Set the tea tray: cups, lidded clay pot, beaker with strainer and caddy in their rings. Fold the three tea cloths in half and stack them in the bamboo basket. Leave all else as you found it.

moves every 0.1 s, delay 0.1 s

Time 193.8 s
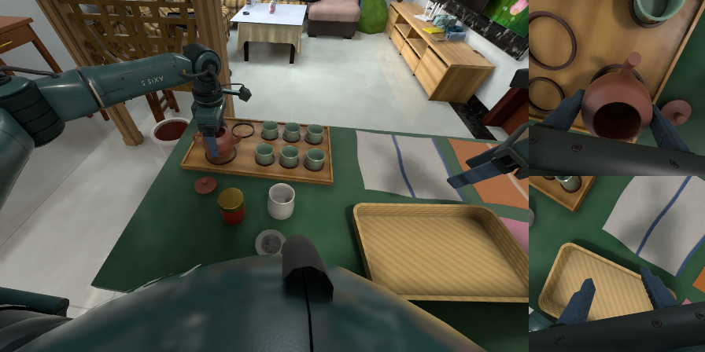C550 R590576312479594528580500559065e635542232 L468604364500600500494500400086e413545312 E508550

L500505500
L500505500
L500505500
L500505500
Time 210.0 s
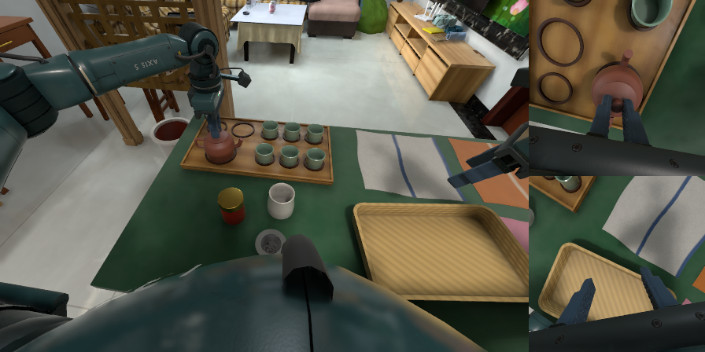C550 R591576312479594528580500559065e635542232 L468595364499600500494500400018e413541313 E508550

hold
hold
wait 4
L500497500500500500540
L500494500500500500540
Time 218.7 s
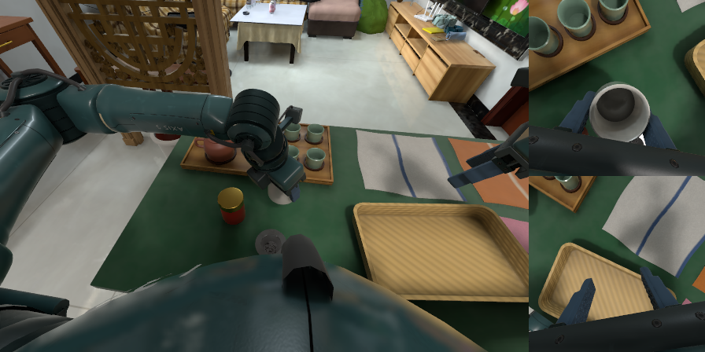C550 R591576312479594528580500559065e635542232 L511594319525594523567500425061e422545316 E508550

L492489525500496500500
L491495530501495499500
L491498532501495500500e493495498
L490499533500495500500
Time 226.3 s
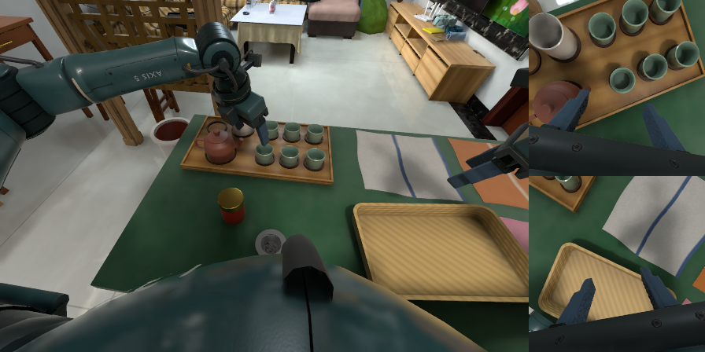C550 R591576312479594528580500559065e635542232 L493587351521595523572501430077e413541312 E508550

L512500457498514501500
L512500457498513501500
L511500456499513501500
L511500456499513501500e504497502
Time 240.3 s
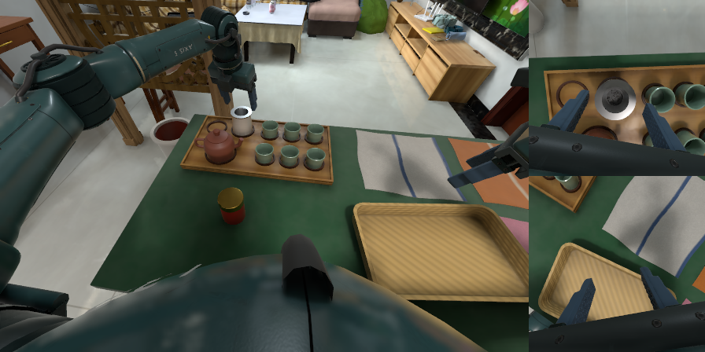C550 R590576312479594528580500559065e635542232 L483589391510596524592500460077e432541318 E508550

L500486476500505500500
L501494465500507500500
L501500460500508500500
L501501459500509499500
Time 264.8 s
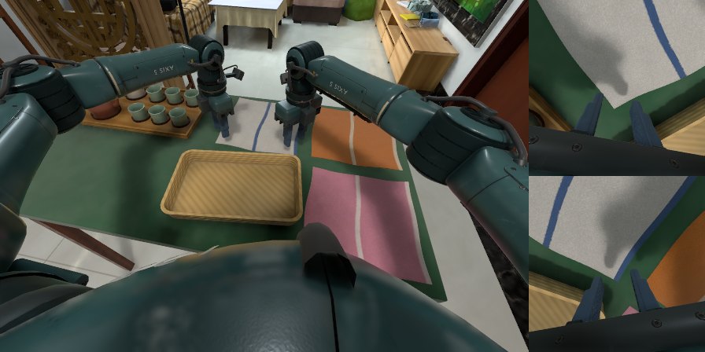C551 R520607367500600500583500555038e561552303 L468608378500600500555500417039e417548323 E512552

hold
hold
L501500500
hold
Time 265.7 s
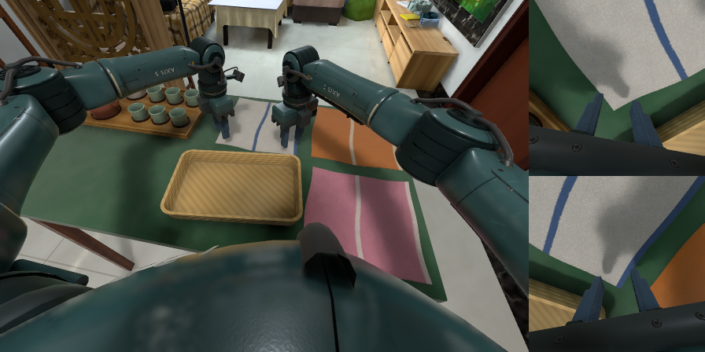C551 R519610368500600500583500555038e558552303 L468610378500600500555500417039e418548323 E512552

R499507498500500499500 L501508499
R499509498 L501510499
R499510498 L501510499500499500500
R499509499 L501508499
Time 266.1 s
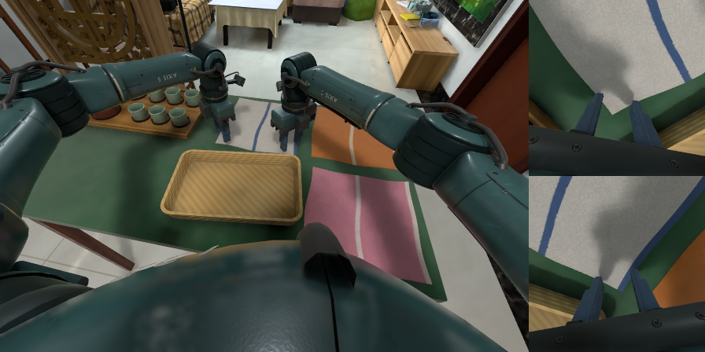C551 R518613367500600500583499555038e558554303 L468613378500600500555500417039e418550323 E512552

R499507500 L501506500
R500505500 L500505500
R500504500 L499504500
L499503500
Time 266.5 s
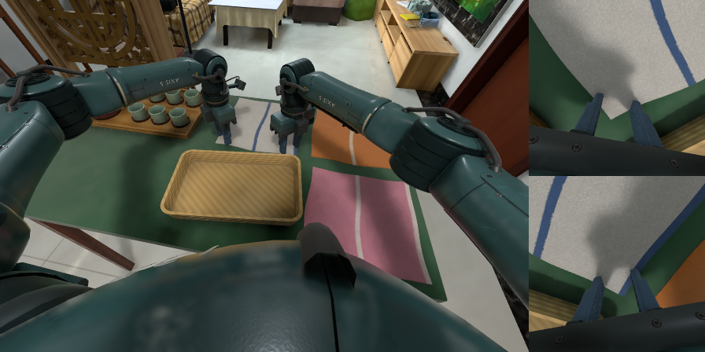C551 R518615367500600500583500555038e557555303 L469615378500600500556500417039e418551323 E512552

L500502500500500500497
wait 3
R500503500
hold
hold
R500503500500500500497 L501502500500500500497
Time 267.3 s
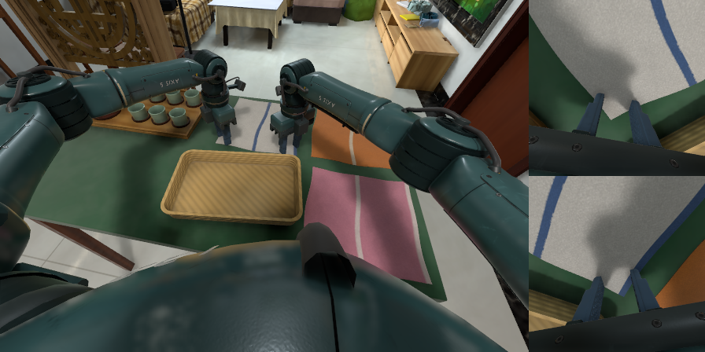C551 R518615367500600500583500555038e557555303 L469616378500600500556500417036e418551323 E512552

R499502500 L502502500500500500508
R498502501500500500497 L502502499499500500497
L503502499
R498502501500500500497 L504502499
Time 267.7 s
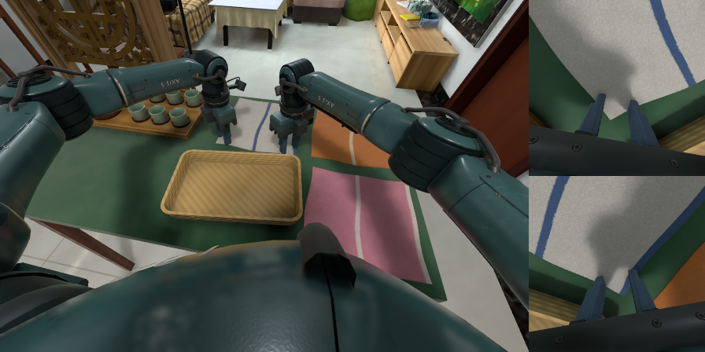C551 R517615367500600500583500556033e556555303 L469616378500600500556500417031e419551323 E512552

R497502501 L504502499500500500497
R497502501500500500497 L504502499
R496502502 L504502499500501500497
R496502502500500500497
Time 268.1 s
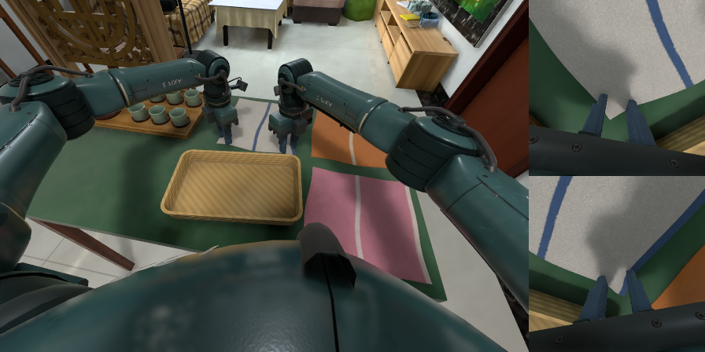C551 R517615367500600500583500556027e555555303 L470616377499600500556501417025e419551323 E512552

R496502501 L504502500500500499497
R498502501500500500497
L502502500499500500497
R499502501500500500497
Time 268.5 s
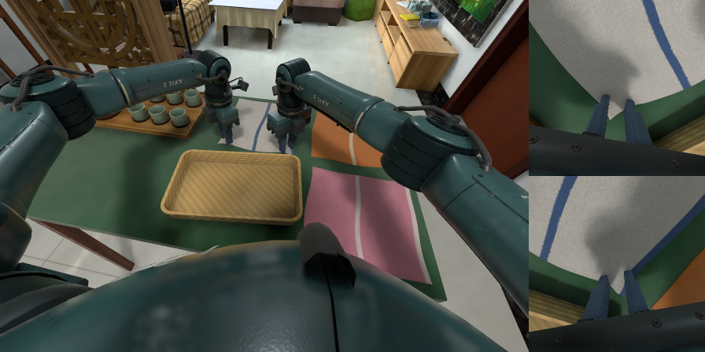C551 R516615367500600500583500556022e554555303 L471616377500600500556500417020e419551324 E512552

L501502500500500500497
R499502501501500500497
L501502500500500499497
R500502500500501500497
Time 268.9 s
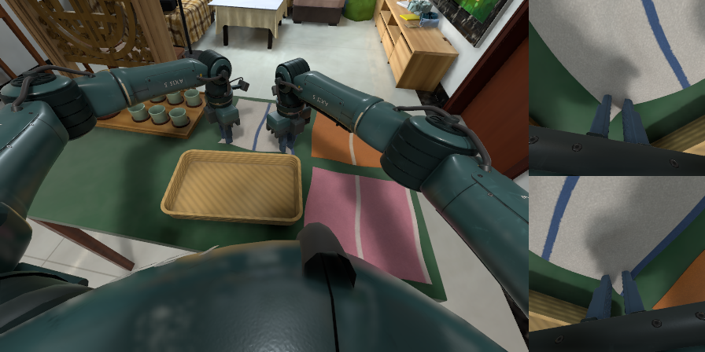C551 R516615367500600500583499556016e554555303 L471616377500600500556500417014e420551324 E512552

L500502500500500500497
R501502500500500500497
L500502499499501500497
R501502501500500500497
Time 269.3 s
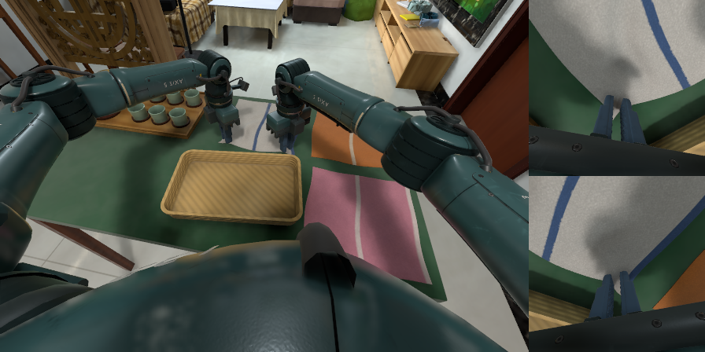C551 R515615367500600500583500555011e554555303 L471616377500600501556501417008e420551323 E512552

L501502499500500500497
R500502500500500500497
hold
R501502500
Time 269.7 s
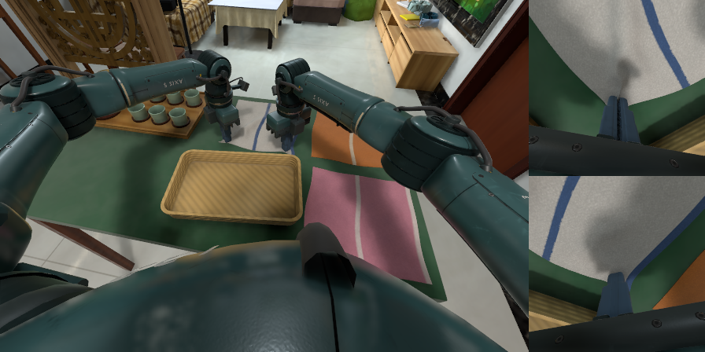C551 R515615367500600500583500556000e554555303 L471616377500600501556501417002e420551323 E512552

hold
R501501500
R501500500
R501498500
R500495500
R500493501
R500493501
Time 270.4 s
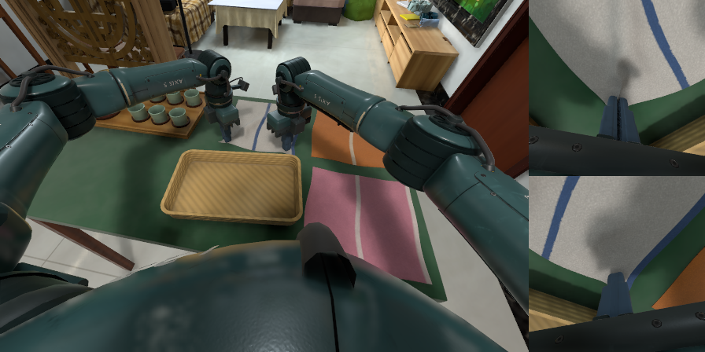C551 R516614367500600500583500555000e554554303 L471616377500600501556501417002e419551323 E512552

R500495500
R500497500
hold
hold
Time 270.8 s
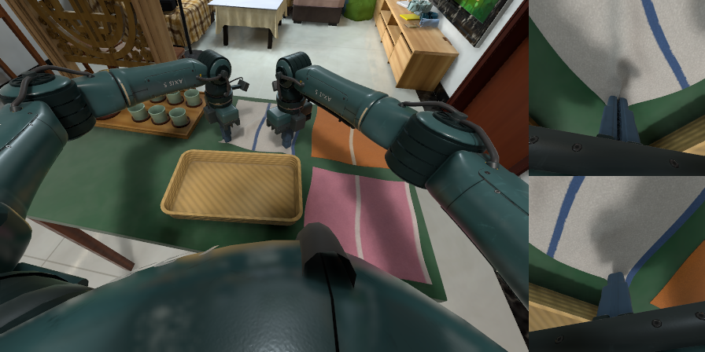C551 R516612367500600500583500555000e555553303 L471616377500600501556501417002e419551323 E512552

hold
R500500500500500500540
R500500500500500500540
R501501500500500500540
R501501500500500500540
R500501500500500500540
R500500501500500500540
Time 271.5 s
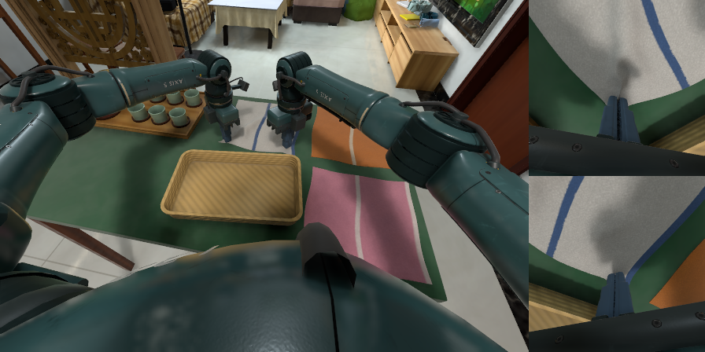C551 R516612367500600500583500555004e555553303 L471616377500600501556501417002e419551323 E512552

R500500501500500500539
hold
hold
hold
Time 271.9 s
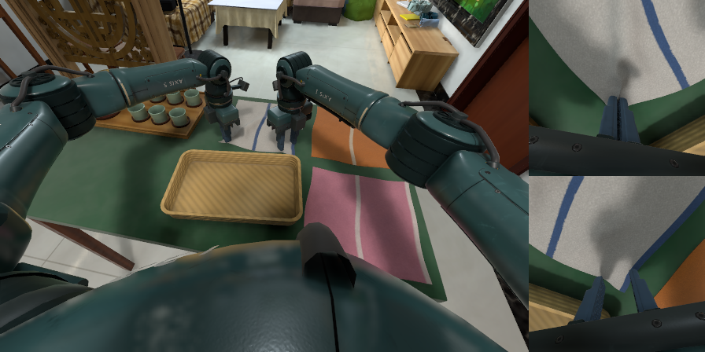C551 R516612368500600500583500555045e555553303 L471616377500600501556501417002e419551323 E512552

hold
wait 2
R501501500
R502501501
R502501502
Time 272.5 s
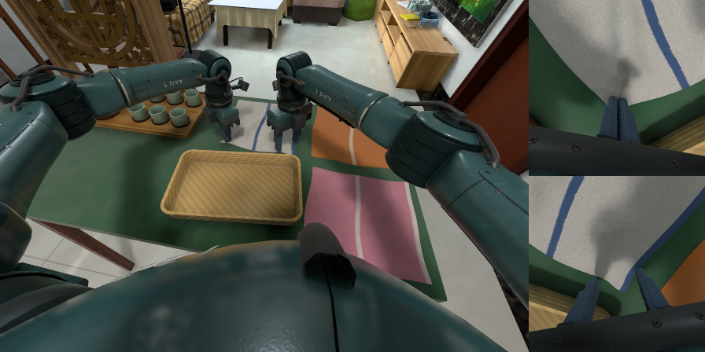C551 R516612368500600500583500555052e555553303 L471616377500600501556501417002e419551323 E512552

R502501502
hold
R502501501
hold
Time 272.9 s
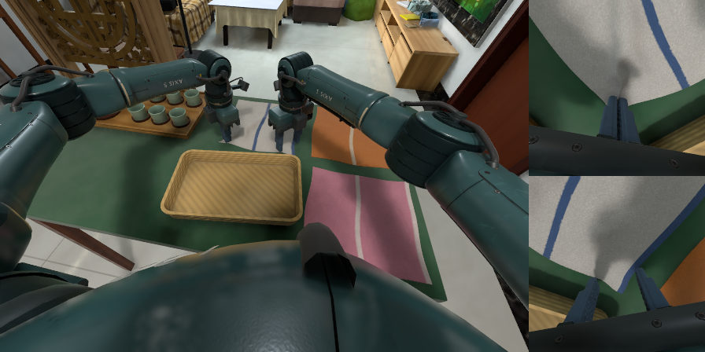C551 R517612368500600500583500555052e555553303 L471616377500600501556501417002e419551323 E512552

R501501501
hold
hold
hold
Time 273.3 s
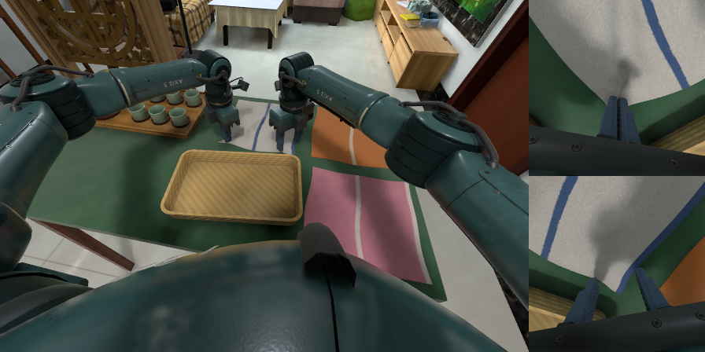C551 R517613368500600500583500555052e554553303 L471616377500600501556501417002e419551323 E512552

R500500500499499500497
R500500500499496500500
R501500501500492500497
R501500502500489500500
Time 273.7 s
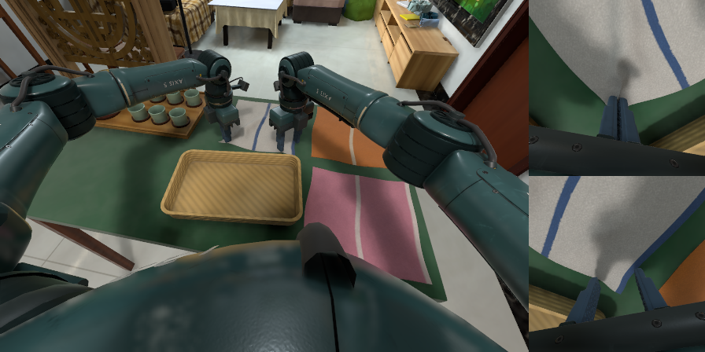C551 R517613368500600500581500559046e554553303 L471616377500600501556501417002e419551323 E512552

R502500502500486500497
R501500501500484500500
R502500501500483500500
R502500502500483500500
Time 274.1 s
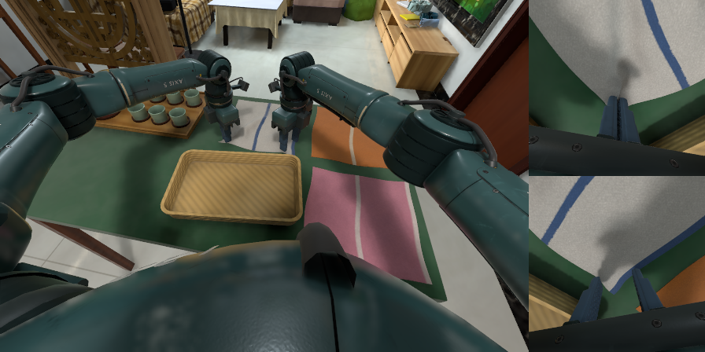C551 R518613369500600500567500574043e554553303 L471616377500600501556501417002e419551323 E512552

R502500502500483500500
R501500502499483500500
R501501501499483500500
R501501501500483500500
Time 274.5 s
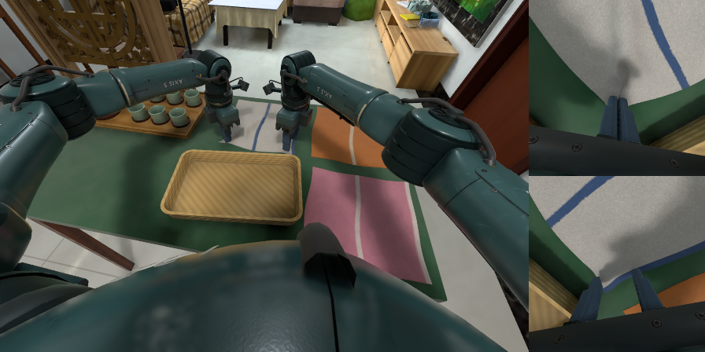C551 R518612370501600499543500590043e552552303 L471616377500600501556501417002e419551323 E512552

R502501502500484500500
R502501502500484500500
R501503501500488500500
R502504500500493500500
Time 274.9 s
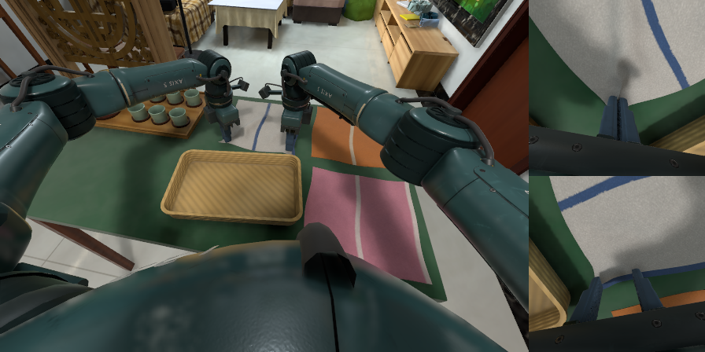C551 R519613370501600500524500597043e552552303 L471616377500600501556501417002e419551323 E512552

R501505500
R500505500
R499504500
R500503500
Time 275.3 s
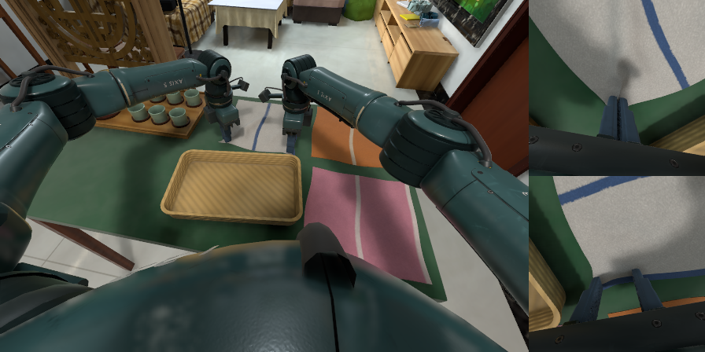C551 R519615370501600500520500598043e552553303 L471616377500600501556501417002e419551323 E512552

R500502501
R500502501
R500502501500500500497
hold
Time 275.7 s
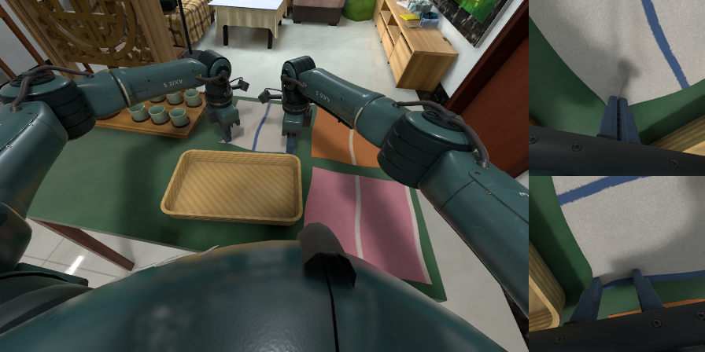C551 R519615370501600500520500598040e552553303 L471616377500600501556501417002e419551323 E512552

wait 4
R500501500500500500497
R500501500500500500496
R500502500499500500508
R500502500499500500497
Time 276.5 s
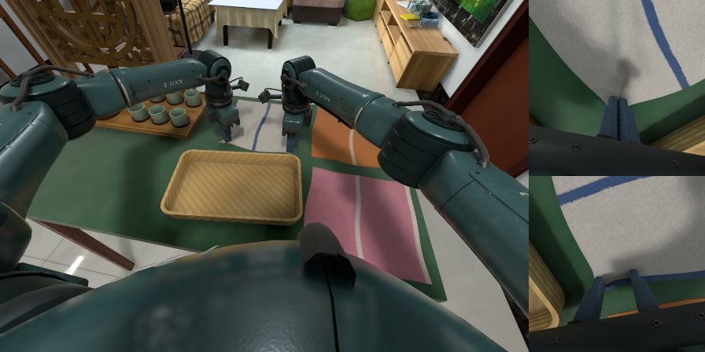C551 R519615370501600500520500598038e551553303 L471616377500600501556501417002e419551323 E512552

hold
R500502500500500500497
hold
R500502499500500500497
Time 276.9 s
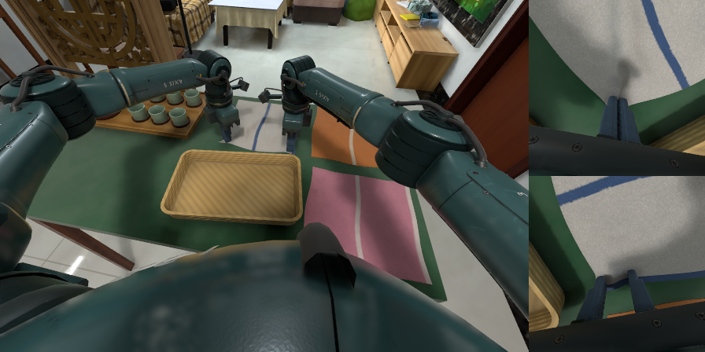C551 R519615371501600500520500598031e551553303 L471616377500600501556501417002e419551323 E512552

hold
R500502500500500500497
hold
R500502500500501500497
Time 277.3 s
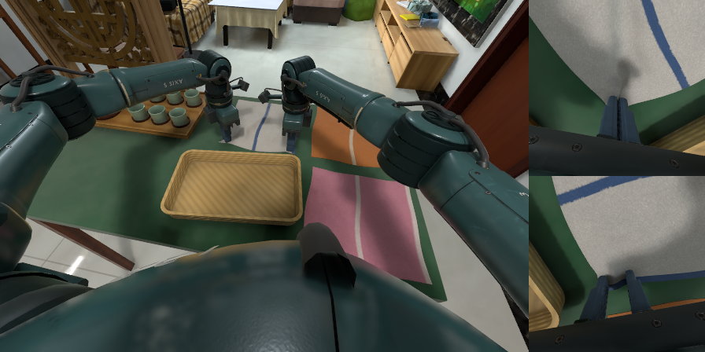C551 R519615370501600500519500598026e552553303 L471616377500600501556501417002e419551323 E512552

hold
R501502500499500500497
hold
R500502500500500500497
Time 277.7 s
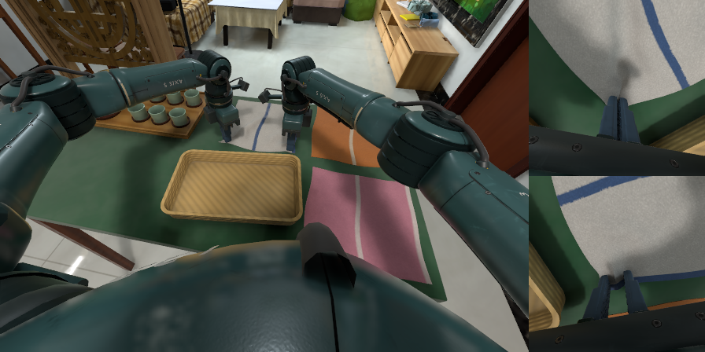C551 R519615370501600500520500598021e551553303 L471616377500600501556501417002e419551323 E512552

hold
R500502500500500500497
hold
R500502500500500500497
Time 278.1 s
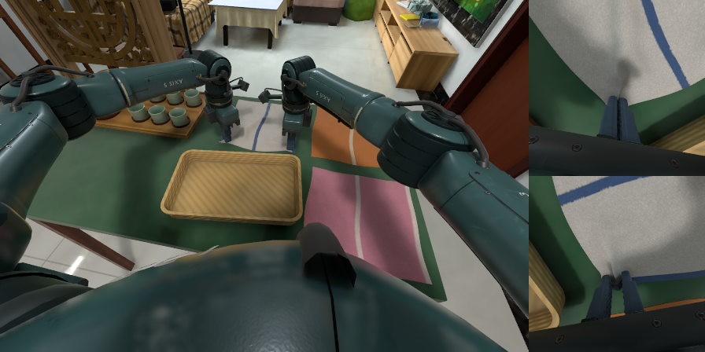C551 R519615370501600500520500598015e551553303 L471616377500600501556501417002e419551323 E512552

hold
R500502501500500500497
hold
R501502501500501500497
